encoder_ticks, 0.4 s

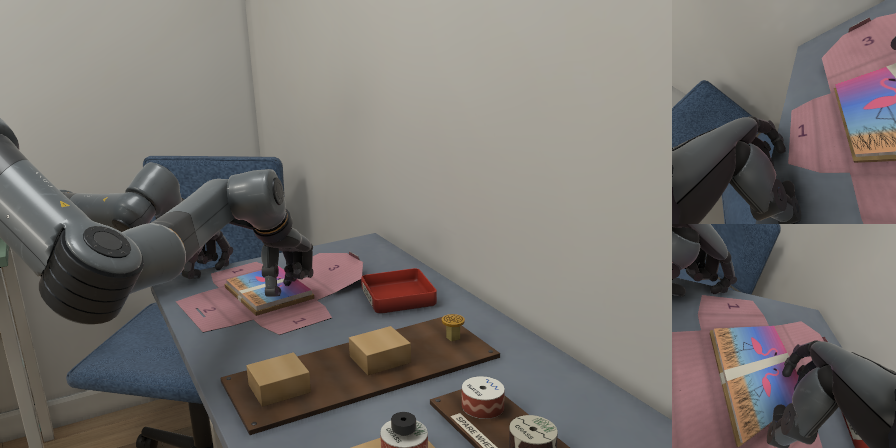R joints 14 58 -32 115 47 -60 16, 524 -239 12, -10 -6 -99, 87 47 -12, 24, tips 17 18 108, 26 74 109, 6 44 75, -13 41 67. L joints 30 17 -64 102 2 -100 93, 477 -20 -8, -8 -5 -100, -91 -40 9, 24, tips 17 -18 108, 26 -73 108, 6 -44 75, -13 -40 67. Torso joints 647. Base. Camera -36 -1189 511, 55 77 -33, 80 -60 -6
2202,2711,1681,3361,2587,1365,2230,24,17,18,108,26,74,109,6,44,75,-13,41,67,2387,2241,1324,3211,2073,912,3107,24,17,-18,108,26,-73,108,6,-44,75,-13,-40,67,647,0,0,2048

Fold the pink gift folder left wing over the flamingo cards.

2210,2703,1668,3346,2585,1358,2229,30,17,18,108,27,86,113,6,44,75,-13,41,67,2403,2215,1341,3184,2111,908,3085,24,17,-18,108,26,-74,110,6,-44,76,-13,-40,67,646,0,0,2049
